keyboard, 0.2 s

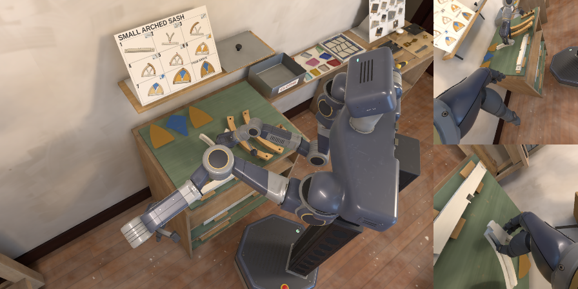R 75 1215 838, -16 93 33, -93 -3 -36, 36, tips 17 24 126, 22 74 129, 2 77 131, -10 40 66, -21 39 60. L -143 1035 389, 0 100 -1, -27 0 -96, 96, tips 15 12 123, 21 -106 124, 4 -106 125, -13 -107 122, -28 -104 102. Base. Camera 1314, 3 81 58, 100 -4 0

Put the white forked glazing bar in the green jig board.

R> a9 s35 q8 x15
